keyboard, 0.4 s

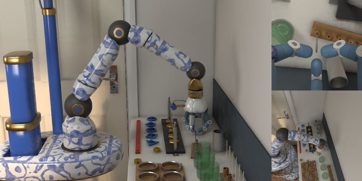R 220 611 1602, 0 100 0, 40 0 92, 15, tips 0 -16 133, 14 8 132, -13 8 132. Base. Camera 720, -1 26 97, 100 3 0

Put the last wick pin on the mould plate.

> f22 x12 thumb 0 7 1 index -5 -3 0 middle 6 -3 0
